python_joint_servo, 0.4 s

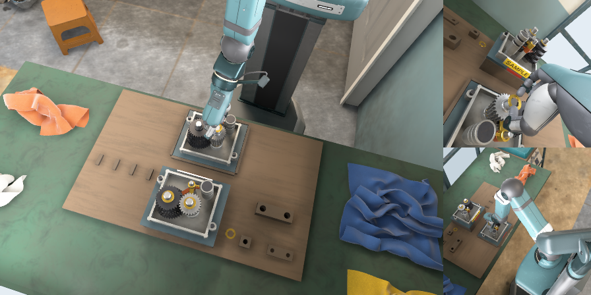R joints 9 41 129 -28 0, 517 -54 144, 0 0 -100, 99 -15 0, 13, tips 17 27 107, 17 65 108, 7 45 63. Torso joints 781. Base. Camera 864 81 858, -38 -13 -92, -38 93 3
arm.servo_j([0.152, 0.717, 2.259, -0.481, 0.000])
arm.gripper.move(0.013)
arm.move_thumb(0.017, 0.027, 0.107)
arm.move_index(0.017, 0.065, 0.108)
arm.move_middle(0.007, 0.045, 0.063)
torso.move(0.781)
base.move(0.000, 0.000, 0.000)

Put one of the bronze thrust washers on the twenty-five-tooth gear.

arm.servo_j([0.152, 0.733, 2.254, -0.492, 0.000])
arm.gripper.move(0.000)
arm.move_thumb(0.017, 0.032, 0.105)
arm.move_index(0.019, 0.058, 0.105)
